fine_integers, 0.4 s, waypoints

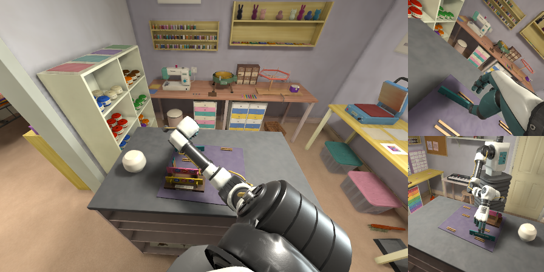R 500 -464 93, 5 -6 -100, 67 -74 8, 31, tips 15 23 124, 23 70 126, 7 70 125, -10 40 66, -21 39 60. Base. Head -49 41. Camera 41 -55 655, 49 -57 -66, -76 -65 0
50013,-46429,9254,28601,11034,414,3141,1485,2330,12441,2343,6952,12577,652,6990,12496,-985,4023,6583,-2114,3929,5977,0,0,0,-8584,7185

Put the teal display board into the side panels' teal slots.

49998,-46390,6481,28591,11056,403,2040,1485,2830,12441,2344,6242,12563,652,6590,12496,-987,4025,6555,-2177,3913,5911,14,6,-1,-8566,7187
